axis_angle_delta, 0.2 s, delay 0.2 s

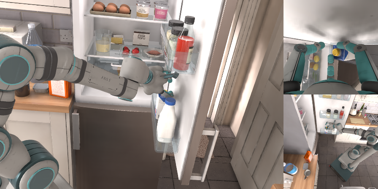R 653 35 213, 85 5 -53, -53 -4 -85, 44, tips 0 -32 179, 28 16 179, -28 16 178. Camera -177 -545 723, 66 57 -49, 69 -72 10

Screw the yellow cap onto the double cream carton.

position: -0.1 0.3 -0.6; gripper: 3.4; thumb: 0.0 0.7 0.0; index: -0.4 -0.2 0.0; middle: 0.4 -0.2 0.0
